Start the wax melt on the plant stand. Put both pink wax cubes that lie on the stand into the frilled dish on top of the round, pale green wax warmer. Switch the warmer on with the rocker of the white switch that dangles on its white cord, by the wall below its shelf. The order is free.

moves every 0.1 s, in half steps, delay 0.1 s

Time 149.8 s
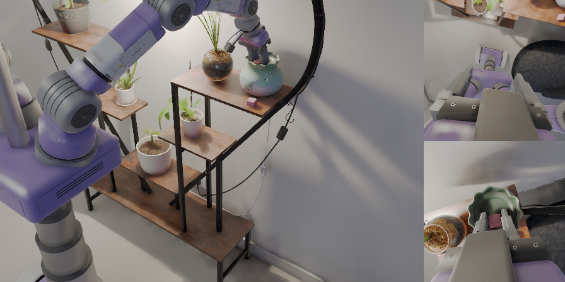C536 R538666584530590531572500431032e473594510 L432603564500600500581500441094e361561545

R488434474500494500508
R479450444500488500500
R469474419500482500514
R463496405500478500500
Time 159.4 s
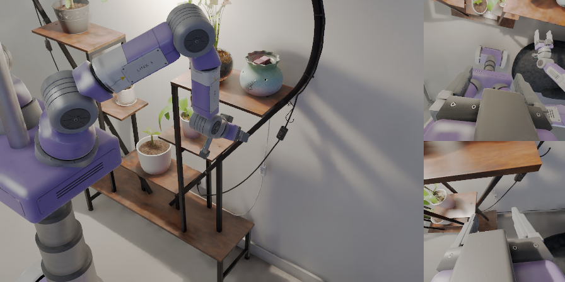C536 R517714545538564566587500450076e487604491 L432605564500600500581500441094e361562545

R500528500e498528499 L500528500e500532500
R502534501e500534500 L500532500e500536500
R500542500e500542500 L500542500e500540500
R500548500e502548501 L500548500e498542499
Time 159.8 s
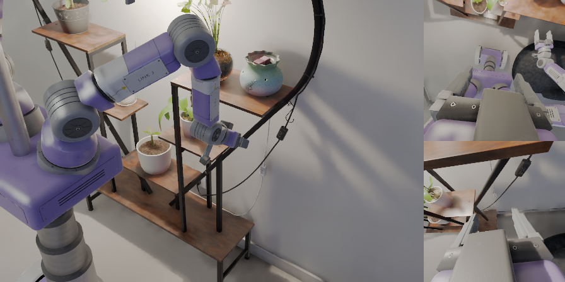C536 R517722545538564566587500450076e487612491 L432612564500600500581500441094e361570545

R500552500e503550502 L500550500e497542501
R500548500e503548502 L500548500e499542502
R500542500e500542500 L500542500e500542500
R500542500e500542500 L500542500e500542500
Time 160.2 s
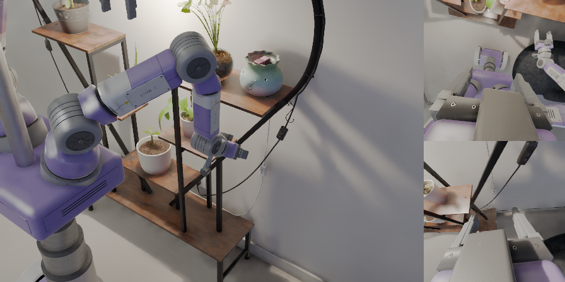C536 R517733545538564566587500450076e488622491 L432623564500600500581500441094e361579545

R500544500e500544500 L500544500e500542500
R500540500e500540500 L500540500e500542500
R500540500e500540500 L500540500e500542500
R500542500e500542500 L500542500e500542500
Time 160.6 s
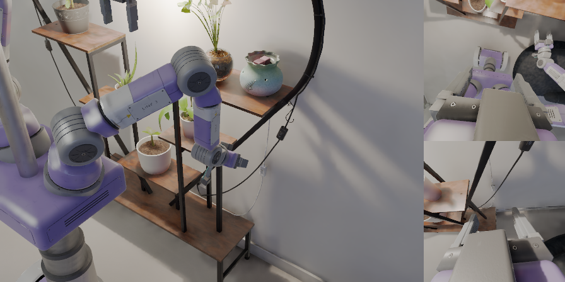C536 R517742545538564566587500450076e488631491 L432632564500600500581500441094e361588545

R500542500e500542500 L500542500e500542500
R500540500e498538499 L500540500e500542500
R500542500e500542500 L500542500e500542500
R500542500e500542500 L500540500e500542500
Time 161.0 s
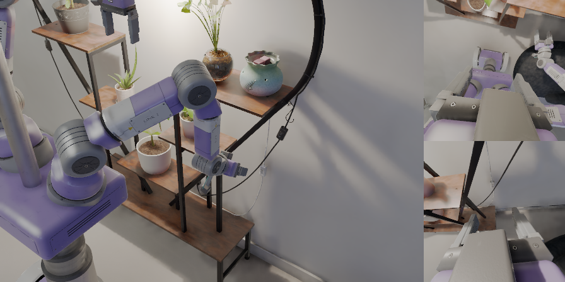C536 R517751545538564566587500450076e488640491 L432641564500600500581500441094e361597545

R500542500e500542500 L500542500e500542500
R500542500e500540500 L500542500e500542500
R498540499e500540500 L500540500e500542500
R500542500e500542500 L500542500e500540500
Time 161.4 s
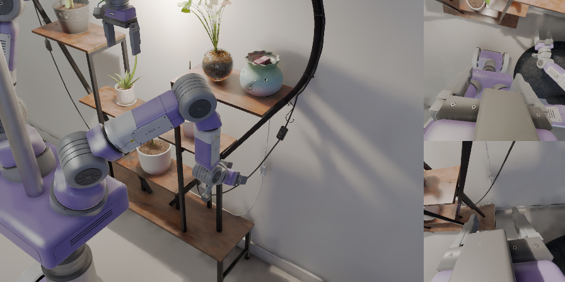C536 R517760545538564566587500450076e488649491 L432650564500600500581500441094e361606545

R500540500e500540500 L500542500e500540500
R500540500e500540500 L500540500e500540500
R500538500e498538499 L500538500e500540500
R500540500e500540500 L500540500e500540500
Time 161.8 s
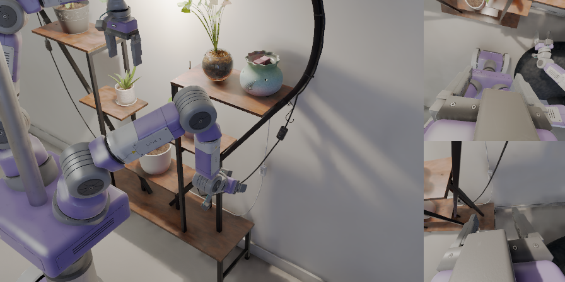C536 R517769545538564566587500450076e488658491 L432659564500600500581500441094e361615545

R500538500e500538500 L500538500e500540500
R500540500e500540500 L500540500e500540500
R500540500e500540500 L500540500e500540500
R500540500e500540500 L500540500e500540500
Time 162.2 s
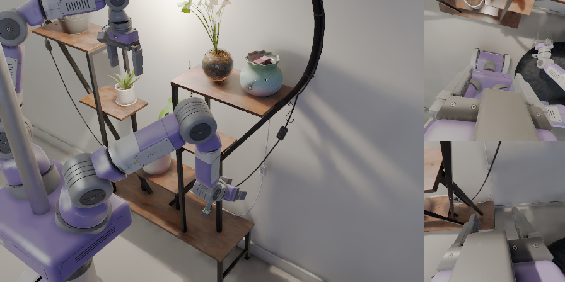C536 R517777545538564566587500450076e488667491 L432667564500600500581500441094e361623545

R500540500e500540500 L500540500e500540500
R500540500e500540500 L500540500e500540500
R500540500e500540500 L500540500e500540500
R500540500e500540500 L500540500e500540500
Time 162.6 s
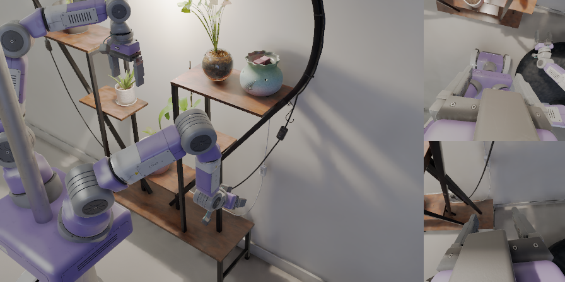C536 R517786545538564566587500450076e488675491 L432676564500600500581500441094e361632545

R500540500e500540500 L500540500e500540500
R500538500e500538500 L500538500e500540500
R500534500e498534499 L500534500e501540498
R500528500e495530497 L500528500e503540499
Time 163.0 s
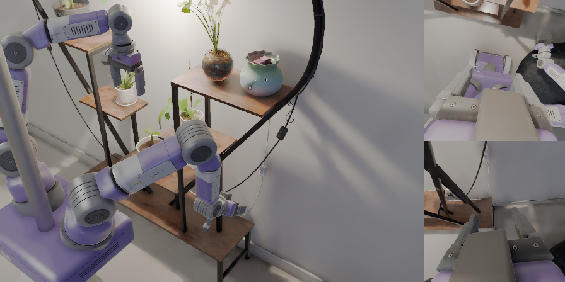C536 R517794545538564566587500450076e488683491 L432684564500600500581500441094e361641545

R500522500e497522498 L500520500e503532499
R499514502e498514499 L500514500e500518500
hold
hold
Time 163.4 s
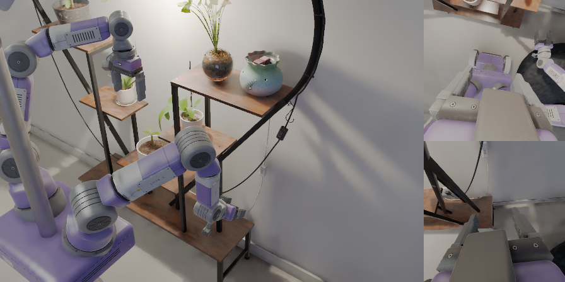C536 R517797545538564566587500450076e487687491 L432687564500600500581500441094e362645545

hold
R507500511504500498490
R515498528510498495472
R524496548518498490500
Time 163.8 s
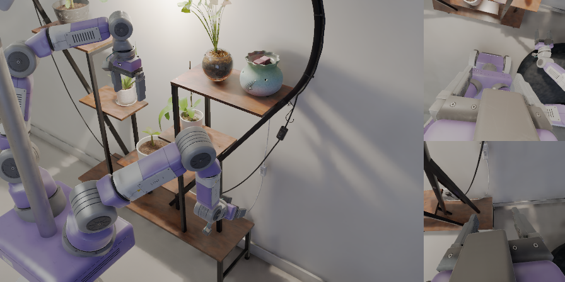C536 R518797548539561569587500451076e488688491 L432687564500600500581500441094e362645545

R529494563525498487460
R534492574528498485460
R538492578530498483460
R541494585530498483461
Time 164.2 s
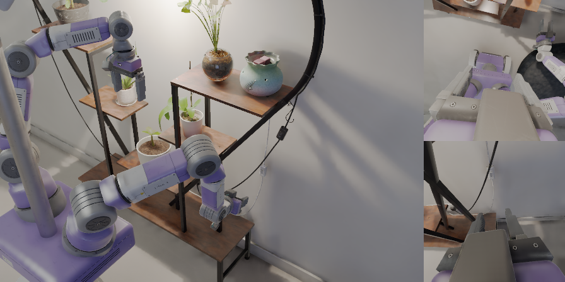C536 R526795563543542580588500452033e491699495 L432687564500600500581500441094e361645545

R541498588526498486467
R540504582519500488500
R535506572511500493500
R527508555507500497500
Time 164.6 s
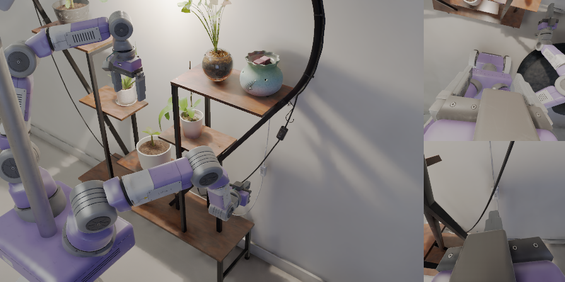C536 R534796581546526585588500453000e491713502 L432687564500600500581500441094e361645545

R520508536
R510506518
hold
hold
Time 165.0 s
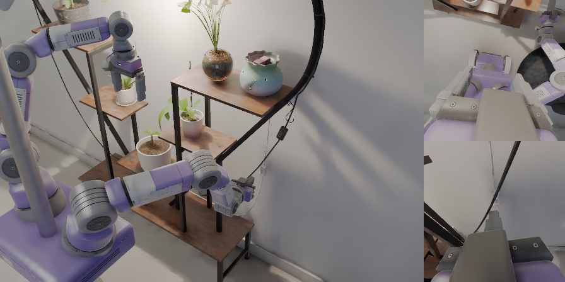C536 R537797586546525585588500453000e491717504 L432687564500600500581500441094e362645545

hold
hold
R508508514
R517514530
R523520543
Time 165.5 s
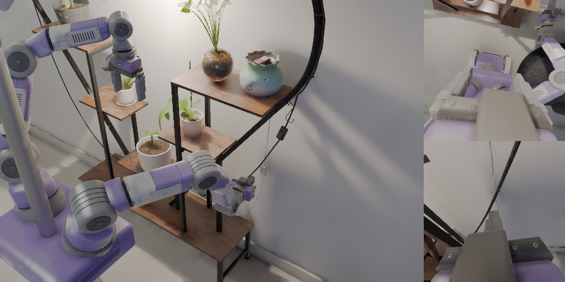C536 R538798589546525585588500453000e490720506 L432687564500600500581500441094e362645545

R525520547
R527520548
R526518545
R523512538
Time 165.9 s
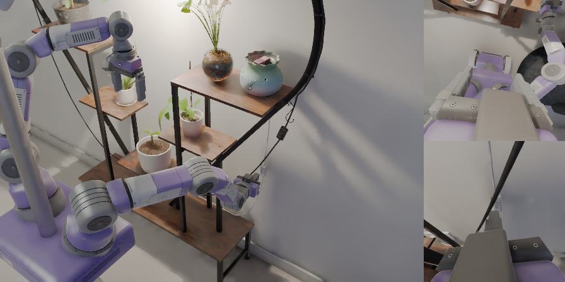C536 R544802599545525586588500453000e487731511 L432687564500600500581500441094e361645545

R518506531
R517502525
R517502522
R516500520
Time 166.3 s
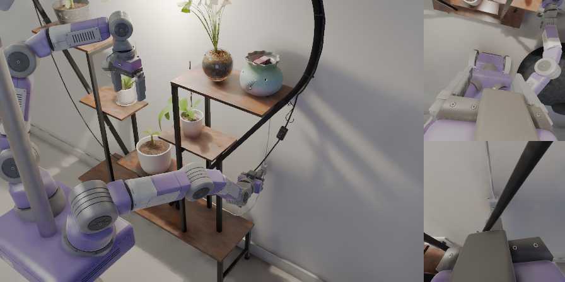C536 R548803605545525585588500453000e484738515 L432687564500600500581500441094e361645545

R516500520
R516500520
R513500517
R511498516
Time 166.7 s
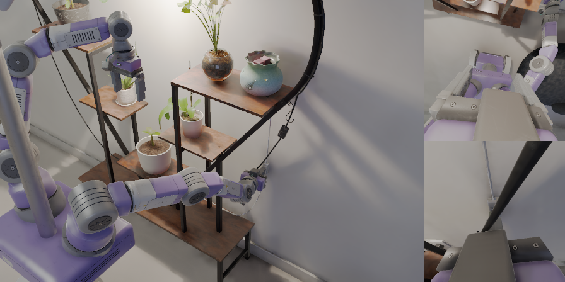C536 R550804608545525586588500453000e481745516 L432687563500600500581500441094e362645545

hold
hold
L504502505
hold
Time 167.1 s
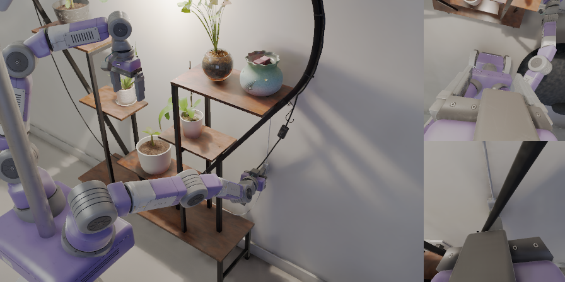C536 R550804608545524586589500454000e480746516 L432687563500600500581500441094e361645545

R507498511
R497498498
R486496481
R471496463
